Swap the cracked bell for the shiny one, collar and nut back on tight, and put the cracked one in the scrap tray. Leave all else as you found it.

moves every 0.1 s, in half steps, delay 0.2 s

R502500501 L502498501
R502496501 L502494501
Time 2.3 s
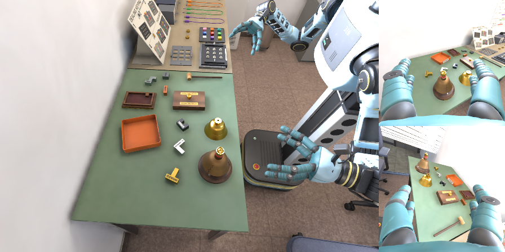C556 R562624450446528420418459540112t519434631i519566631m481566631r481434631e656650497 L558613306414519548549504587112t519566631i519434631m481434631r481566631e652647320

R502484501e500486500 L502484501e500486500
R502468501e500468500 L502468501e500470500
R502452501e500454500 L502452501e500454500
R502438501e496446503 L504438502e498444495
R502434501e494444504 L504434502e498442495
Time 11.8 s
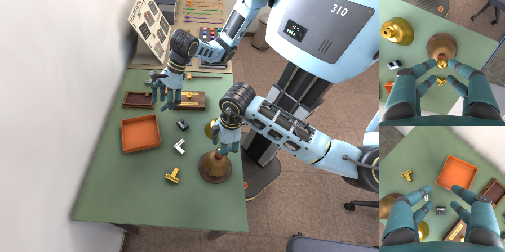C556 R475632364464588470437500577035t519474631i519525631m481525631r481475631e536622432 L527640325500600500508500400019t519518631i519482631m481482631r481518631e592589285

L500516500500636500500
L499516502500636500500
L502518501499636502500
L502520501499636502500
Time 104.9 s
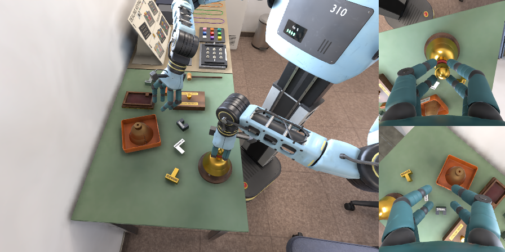C556 R475632364463588470437500578035t519474631i519525631m481525631r481475631e499579457 L527649325500600500493500400017t518517631i519483631m481483631r481517631e591588284

L503500499500348500500
L503498499499348502500
L504500500500348500500
L504500502499348502500
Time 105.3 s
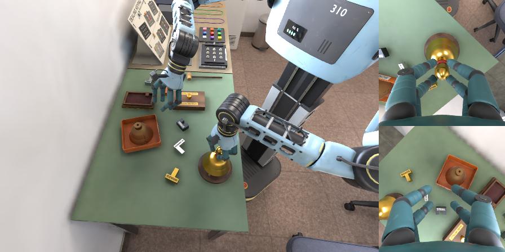C556 R475632364463588470437500578035t519474631i519525631m481525631r481475631e499579457 L527649325500600500578500437017t518517631i519483631m481483631r481517631e593592286

L502500501500348500500
L502498501499348502500e508528520
L503498499499348502500
L503498499499350502500
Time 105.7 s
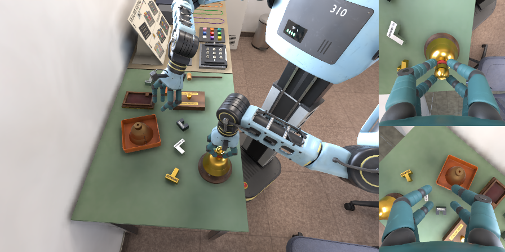C556 R475632364463588470437500578035t519474631i519525631m481525631r481475631e499579457 L527649325500600500599500517017t518517631i519483631m481483631r481517631e594598290

L503500499500350500500
L503500499500350500500
L504500500500348500500
L504500502499348502500
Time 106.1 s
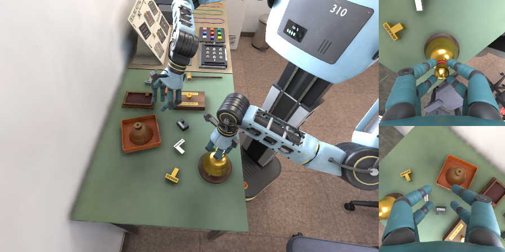C556 R475632364463588470437500578035t519474631i519525631m481525631r481475631e499579457 L527648325500600500553500585017t518517631i519483631m481483631r481517631e596603294

L504500502499348502500e508532538
L504498502500348500500
L503498499500348500500
L503498499500356500500
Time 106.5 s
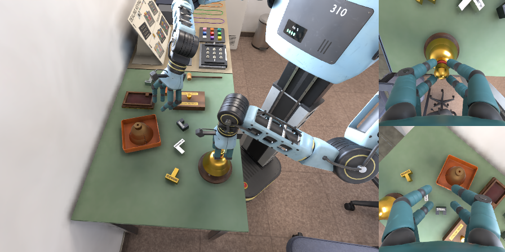C556 R475632364463588470437500578035t519474631i519525631m481525631r481475631e499579457 L527649325500600500481500598017t518517631i519483631m481483631r481517631e598609300

L503500499498396499500
L504500500498442499500
hold
hold
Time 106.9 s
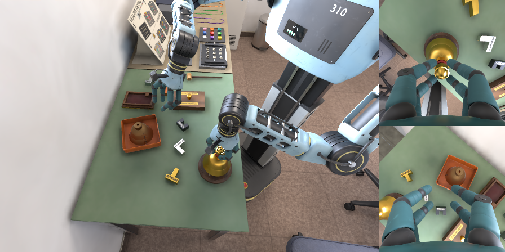C556 R475632364463588470437500578035t519474631i519525631m481525631r481475631e499579457 L527648325500600501421500561017t518517631i519483631m481483631r481517631e599613307

hold
hold
Lt500495500i500505500m500506500r500495500
L502500501500504500500
L502500501500506500500t500495500i500505500m500506500r500495500
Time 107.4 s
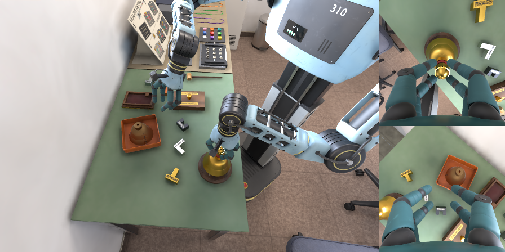C556 R475632364463588470437500578035t519474631i519525631m481525631r481475631e499579457 L527648325500600500418500557015t518516631i519484631m481484631r481516631e599613307

L502500501500506500500t500494500i500505500m500506500r500495500
L503498499499506502500t500500499i500505500m500506500r500495500
L503498499499510502500t500501500i500501500m500506500r500495500
L503498499500528500500t500498499i500503499m500502499r500499499
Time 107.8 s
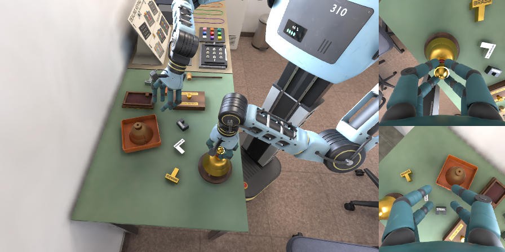C556 R475632364463588470437500578035t519474631i519525631m481525631r481475631e499579457 L527648325500600500419500559006t519511632i519489632m481491632r481510631e599613307

L503500499500552500500t500493498i500507497m500506497r500495497e495484475
L500500500500588500500t500491497i500511495m500509495r500491496
L501500498500618500500
L503498499502638501500i500511495m500509495r500491496
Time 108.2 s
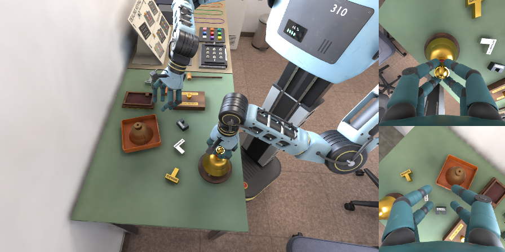C556 R475632364463588470437500578035t519474631i519525631m481525631r481475631e499579457 L527649325500600500431500573003t519509631i519490631m481493631r481508630e598611304

L503498499502646501500t500494497i500511495m500510495r500491496
L501498498502648501500t499493497i500512494m500511494r500490495
L500498500500650500500e487460458
L502496501500650500500i500512495
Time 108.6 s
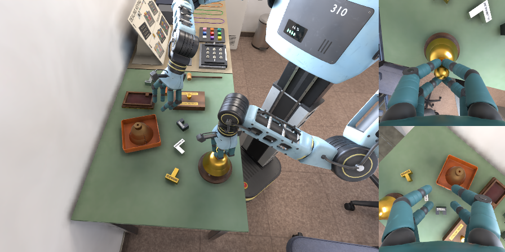C556 R475632364463588470437500578035t519474631i519525631m481525631r481475631e499579457 L527649325500600500499500600000t519507630i519491630m481494630r481507630e597606297

L502496501500652500500
L502496501500652500500
L502498501500650500500
L502498501500650500500
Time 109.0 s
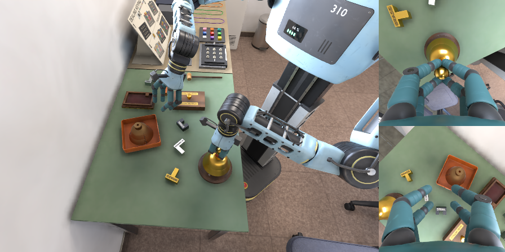C556 R475632364463588470437500578035t519474631i519525631m481525631r481475631e499579457 L527649325500600500574500568000t519507630i519492630m481494630r481507630e596600291

L502498501501650498500
L502498501501650498500
L502498501500650500500e487462480
L502498501500650500500
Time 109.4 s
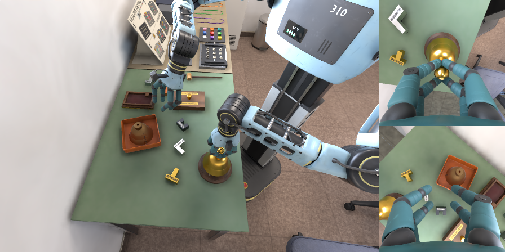C556 R475632364463588470437500578035t519474631i519525631m481525631r481475631e499579457 L527649324500600500600500490000t519507630i519493630m481494630r481507630e594595288

L502496501500650500500
L502498501500650500500
L502498501500650500500
L504498502500652500500
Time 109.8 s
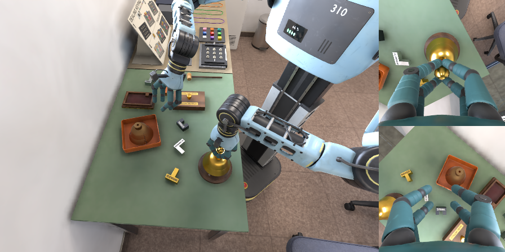C556 R475632364463588470437500578035t519474631i519525631m481525631r481475631e499579457 L527649324500600500559500419000t519507630i519493630m481494630r481507630e592590285

L504498502500652500500
L502498501500650500500
L502498501499650502500
L502496501499650502500
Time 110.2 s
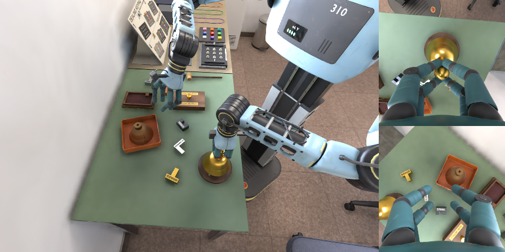C556 R475632364463588470437500578035t519474631i519525631m481525631r481475631e499579457 L527649325500600500479500402000t519507630i519493630m481494630r481507630e591586283

L502498501499650502500e488470492
L502498501500650500500
L502498501500642500500
L502496501500604500500
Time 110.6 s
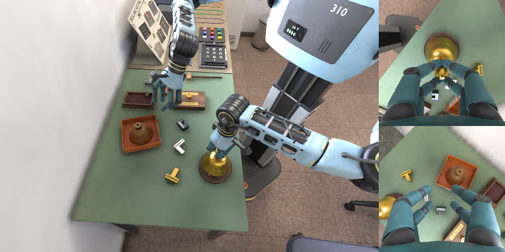C556 R475632364463588470437500578035t519474631i519525631m481525631r481475631e499579457 L527649325500600500408500460000t519507630i519493630m481494630r481507630e589581282

hold
L502498501500524500500
Lt500494498i500509496m500509496r500492497
hold
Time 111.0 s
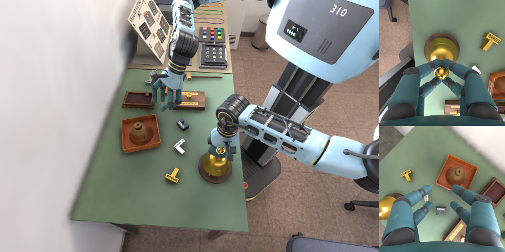C556 R475632364463588470437500578035t519474631i519525631m481525631r481475631e499579457 L527649325500600500400500504000t519507630i519493630m481494630r481507630e589579282

hold
Lt499496498i500508497m500508497r500493497
Lt499497498i500506497m500506497r500495497
L503498499500498500500t499502500i500500499m500500499r500501499
L503498499500496500500t499507501i500494500m500492500r500508501
L503498499500494500500t499509501i500492500m500490500r500510501
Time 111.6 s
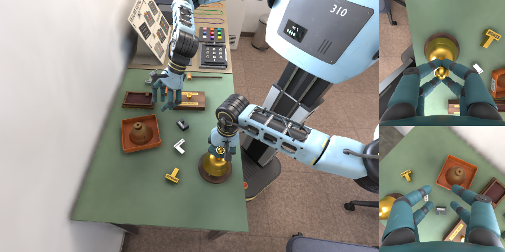C556 R475632364463588470437500578035t519474631i519525631m481525631r481475631e499579457 L527649325500600500400500504000t519508630i519491631m481493630r481507630e588579282

L503498499500484500500t500508501i500491501m500489501r500510502
L504498500500468500500t500504500i500493501m500492501r500505501
L504498502499436502500i500497500m500497500
L504498502499402502500i500499500
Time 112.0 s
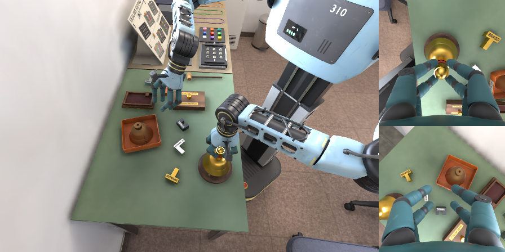C556 R475632364463588470437500578035t519474631i519525631m481525631r481475631e499579457 L527649325500600500400500496018t519517631i519483631m481483631r481517631e589580282

L502500501500372500500i500501500m500501500
L503500499500358500500
L503500499500352500500e505520507
L503500499500350500500
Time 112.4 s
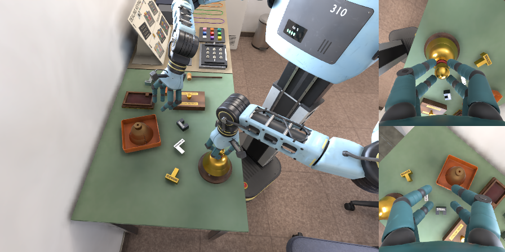C556 R475632364463588470437500578035t519474631i519525631m481525631r481475631e499579457 L527649325500600500421500439018t519517631i519483631m481483631r481517631e590583283

L502500501500348500500
L502498501500348500500
L504500502500348500500
L503500499500348500500
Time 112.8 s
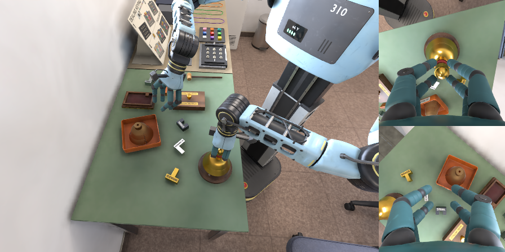C556 R475632364463588470437500578035t519474631i519525631m481525631r481475631e499579457 L526649325500600500504500400018t519517631i519483631m481483631r481517631e591587284

L503500499500348500500
L503500499500348500500e508526511
L503498499499348502500
L503498499499348502500
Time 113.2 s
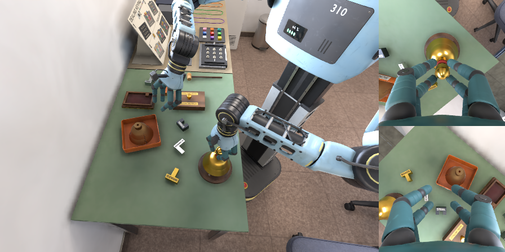C556 R475632364463588470437500578035t519474631i519525631m481525631r481475631e499579457 L527649325501600500571500429018t519517631i519483631m481483631r481517631e593592286

L504500500499348502500
L504500502500348500500
L502500501500348500500
L503498499500348500500
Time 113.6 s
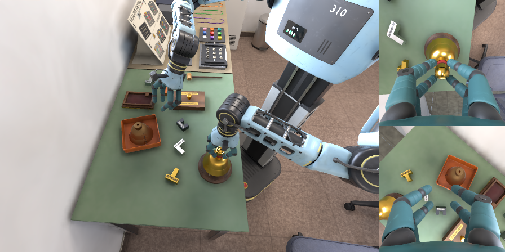C556 R475632364463588470437500578035t519474631i519525631m481525631r481475631e499579457 L527649325500600500599500517018t519517631i519483631m481483631r481517631e594597289

L503500499499350502500e510530525
L503500499499350502500
L503500499499348502500
L504500500500348500500
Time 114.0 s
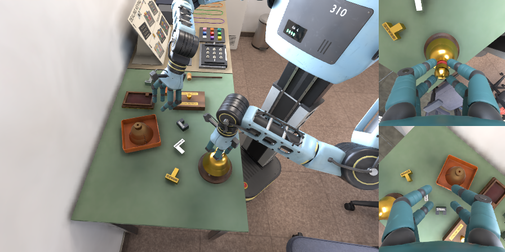C556 R475632364463588470437500578035t519474631i519525631m481525631r481475631e499579457 L526649325500600500553500585018t519517631i519483631m481483631r481517631e596602293

L504500502500348500500
L504500500500348500500e507532539
L503500499498348499500
L503498499498350499500
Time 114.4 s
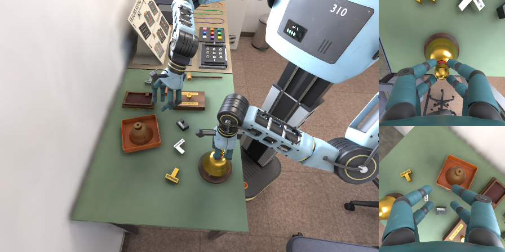C556 R475632364463588470437500578035t519474631i519525631m481525631r481475631e499579457 L527649325500600501481499598018t519517631i519483631m481483631r481517631e598608299

L504500502498374499500
L504500502500420500500
hold
hold
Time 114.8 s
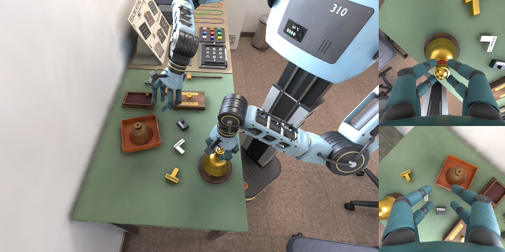C556 R475632364463588470437500578035t519474631i519525631m481525631r481475631e499579457 L526649325500600501421500561018t519517631i519483631m481483631r481517631e599612306

L503498499497496501500
hold
hold
L502500501500500500500
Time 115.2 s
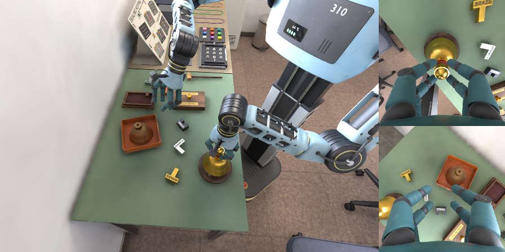C556 R475632364463588470437500578035t519474631i519525631m481525631r481475631e499579457 L527649325500600500417500556018t519517631i519483631m481483631r481517631e599613307

hold
L503500499
hold
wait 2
L505498498
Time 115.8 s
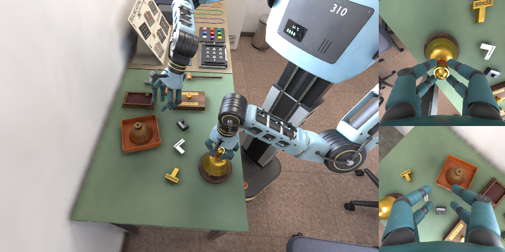C556 R475632364463588470437500578035t519474631i519525631m481525631r481475631e499579457 L526649325500600500417500556018t519517631i519483631m481483631r481517631e599613307

hold
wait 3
L502500501500502500500t500495500i500505500m500505500r500494500
L502500501500504500500
L502500501500506500500t500495500i500505500m500505500r500494500
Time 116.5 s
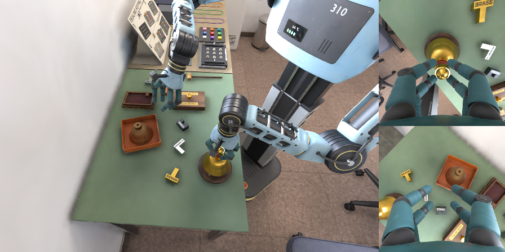C556 R475632364463588470437500578035t519474631i519525631m481525631r481475631e499579457 L527649324500600500417500556018t519517631i519483631m481483631r481517631e599613307

L502498501500506500500t500495500i500505500m500505500r500494500
L502498501500506500500t500495500i500505500m500505500r500494500
L503498499500510500500t500495500i500505500m500505500r500494500
L504500500500528500500t500501500i500506500m500501500r500494499
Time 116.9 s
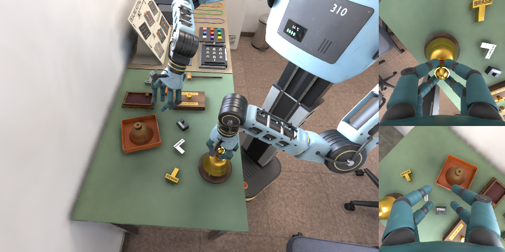C556 R475632364463588470437500578035t519474631i519525631m481525631r481475631e499579457 L527649325500600500419500559005t519511631i519489631m481489631r481510632e599613306

L504500500500552500500t500498499i500504498m500504498r500495498e497486474
L503500499500588500500t500494497i500509495m500508496r500490495
L503500499502618501500t500491497i500511494m500511495r500487494
L503498499502636501500t500492496i500513494m500512495r500487493
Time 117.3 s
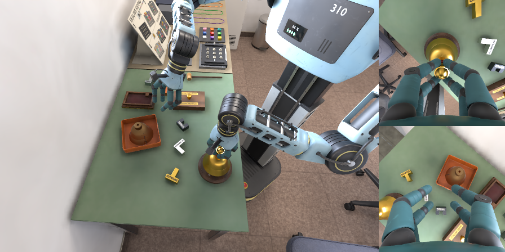C556 R475632364463588470437500578035t519474631i519525631m481525631r481475631e499579457 L527649325500600500431501573002t519509631i519491632m481491631r481508632e598611303

L503498499502646501500t500492497i500513494m500512495r500486493
L503498499500648500500e490462457
L503498499500650500500
L503498499500650500500
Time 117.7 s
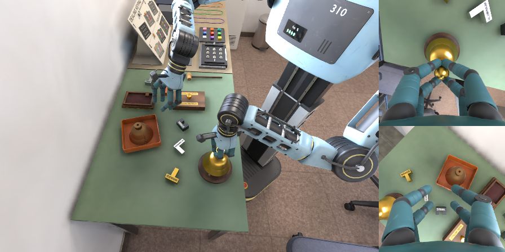C556 R475632364463588470437500578035t519474631i519525631m481525631r481475631e499579457 L527649325500600500499500600000t519506630i519492631m481493630r481507631e597606297

L503498499502650501500
L502498501502650501500
L502498501500650500500
L502498501500650500500
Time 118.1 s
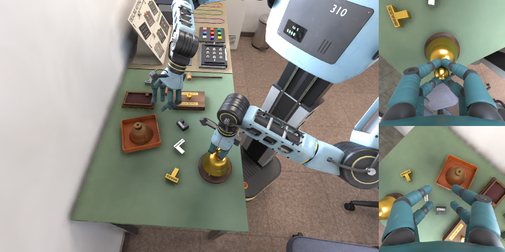C556 R475632364463588470437500578035t519474631i519525631m481525631r481475631e499579457 L527649325500600500574500568000t519506630i519492631m481493630r481507631e596600291

L502498501500650500500e485460477
L502498501501650498500
L502498501500650500500
L502498501500650500500
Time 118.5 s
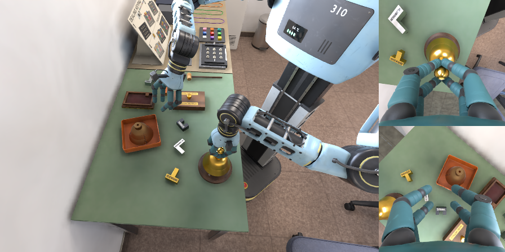C556 R475632364463588470437500578035t519474631i519525631m481525631r481475631e499579457 L527649324499600500600501490000t519506630i519492631m481493630r481507631e594594287

L502498501500650500500
L502498501500650500500
L502498501500650500500
L504498502498652499500
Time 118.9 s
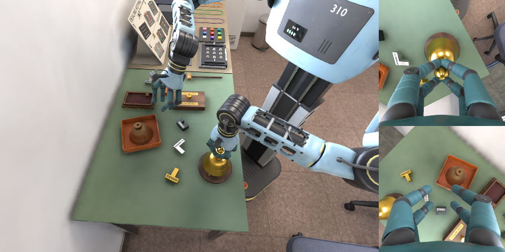C556 R475632364463588470437500578035t519474631i519525631m481525631r481475631e499579457 L527649324500600500559500419000t520506630i519492631m481493630r481507631e592590285

L504498502498652499500
L504498502500650500500
L504498502500650500500e489470490
L504498502500650500500
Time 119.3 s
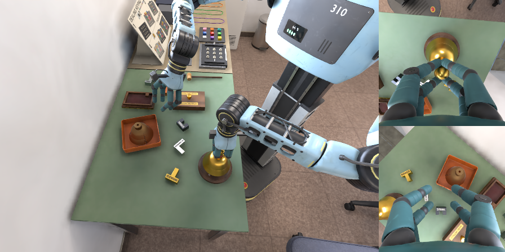C556 R475632364463588470437500578035t519474631i519525631m481525631r481475631e499579457 L527649325500600500479500402000t520506630i519492631m481493630r481507631e591586283

L503498499500650500500
R502498501 L503498499500650500500
L503498499500642500500
L503498499499604502500
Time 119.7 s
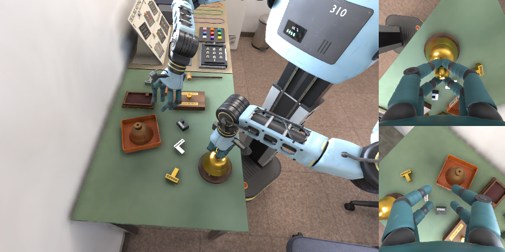C556 R475632364463588470437500578035t519474631i519525631m481525631r481475631e499579457 L527649325500600500408500460000t520506630i519492631m481493630r481507631e589581282

L503498499499560502500
hold
hold
hold
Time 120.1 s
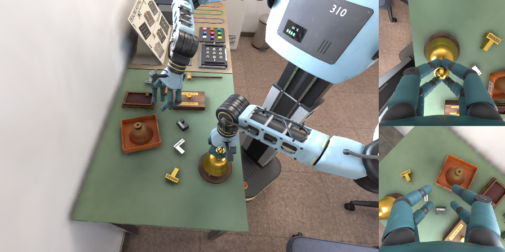C556 R475632364463588470437500578035t519474631i519525631m481525631r481475631e499579457 L527649325500600500400500503000t520506630i519492631m481493630r481507631e589580282

hold
L502498501500498500500t499496497i500511495m500509495r500488494
L502498501500496500500t499502499i500503498m500501498r500497497
L502498501500494500500t499509500i500494499m500493500r500506499
L503498499500490500500t499510501i500491500m500490501r500510500
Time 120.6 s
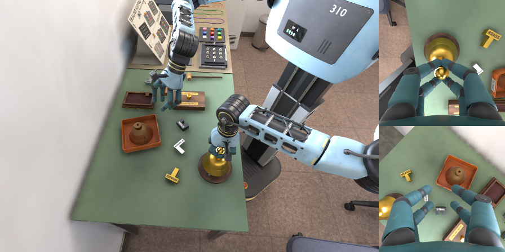C556 R475632364463588470437500578035t519474631i519525631m481525631r481475631e499579457 L527649325500600500400500504000t520506630i519492631m481493630r481507631e589580282

L503498499500476500500t499510501i500491500m500490501r500510500
L504498500500454500500t500505501i500493501m500493501
L504498502500420500500t500501500i500498500m500498500r500503500e501508503
L502498501500386500500t500499500r500500501
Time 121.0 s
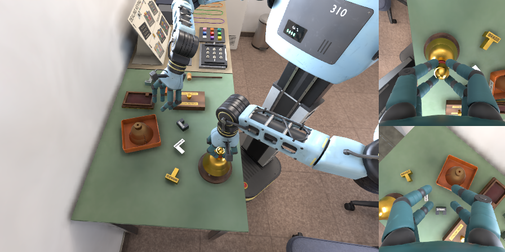C556 R475632364463588470437500578035t519474631i519525631m481525631r481475631e499579457 L527649325500600500400500492018t518518631i519483631m481483631r481517631e589580282

L502500501500364500500i500501500m500501500r500499500
L503500499500354500500
L503500499502350501500
L504500500500348500500
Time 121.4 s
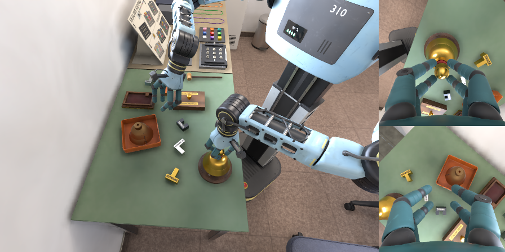C556 R475632364463588470437500578035t519474631i519525631m481525631r481475631e499579457 L527649325500600500421500439018t518517631i519483631m481483631r481517631e590583283

L504500500500348500500e507522508
L502498501500348500500
L502500501500348500500
L503500499500348500500
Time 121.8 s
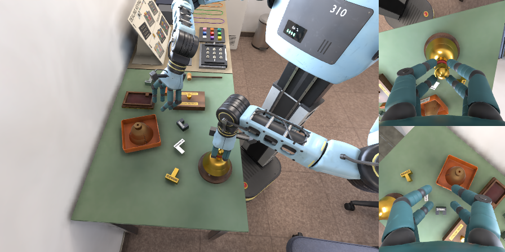C556 R475632364463588470437500578035t519474631i519525631m481525631r481475631e499579457 L527649325500600500493500400017t518517631i519483631m481483631r481517631e591587284

L503500499500348500500
L503500499500348500500
L503500499499348502500
L503498499499350502500e508528515
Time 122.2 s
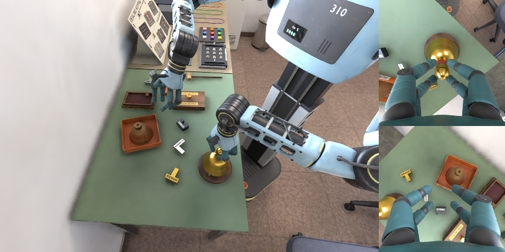C556 R475632364463588470437500578035t519474631i519525631m481525631r481475631e499579457 L527649325500600500571500429017t518517631i519483631m481483631r481516631e593592286

L502498501499350502500
L502498501500350500500
L504500502500348500500
L504500500500348500500
